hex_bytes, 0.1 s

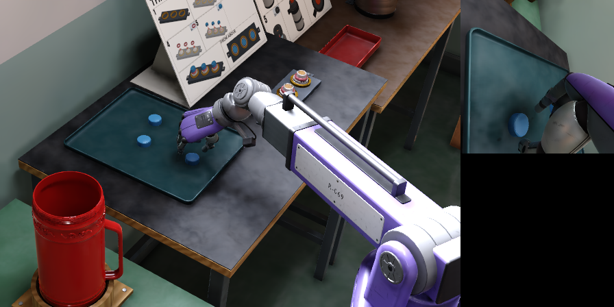R 25 1158 1387, -6 92 38, -97 3 -24, 23, tips 15 19 122, 15 76 123, 7 36 87, -8 31 78, -18 32 71. Base. Camera 1200, 6 64 76, 100 -10 0

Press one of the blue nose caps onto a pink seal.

800800800800800800C2B800800800800800800800800800800800800800800800800800800
